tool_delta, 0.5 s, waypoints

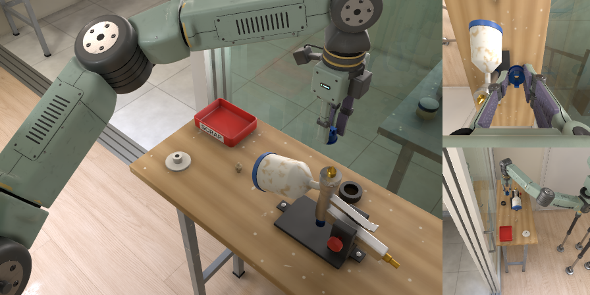R 172 524 549, 0 100 0, 68 0 73, 27. Base. Camera 714, -3 72 70, 100 5 0

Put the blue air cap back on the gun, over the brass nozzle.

R450432453500500500499
